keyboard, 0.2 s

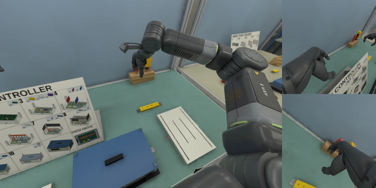R -6 299 472, 2 100 1, -39 -1 92, 59, tips 15 10 125, 24 84 125, 6 84 125, -10 40 66, -22 39 59. L -489 196 281, 64 77 3, 5 0 -100, 30, tips 15 -15 124, 15 -78 126, 6 -44 74, -10 -40 66, -22 -38 59. Base. Camera 501, 2 70 71, 100 -2 0

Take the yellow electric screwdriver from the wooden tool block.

R> d13 r15 w45 x8 thumb 0 -1 0 index 0 -1 0 ring 0 -1 1 little 1 0 0 L> x1
